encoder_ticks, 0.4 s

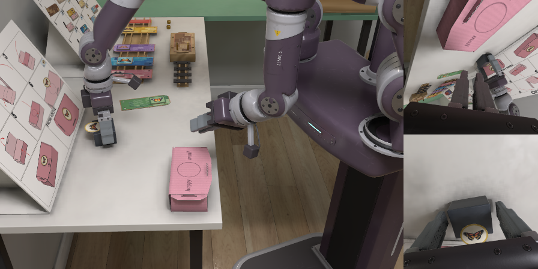R joints 12 52 13 78 0 38 -5, 524 -289 31, -1 0 -100, 12 99 0, 86. L joints -38 14 44 122 -16 -54 -38, 344 -94 120, 47 -65 -60, 85 16 49, 13. Torso joints 674. Base. Camera 664 703 726, -31 -75 -59, -93 38 1
2187,2642,2190,2937,2048,2476,1989,86,1616,2207,2550,3440,1867,1438,1613,13,674,0,0,2048

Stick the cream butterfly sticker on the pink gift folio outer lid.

2188,2644,2189,2934,2049,2480,1988,49,1617,2207,2550,3439,1867,1439,1613,13,674,0,0,2048
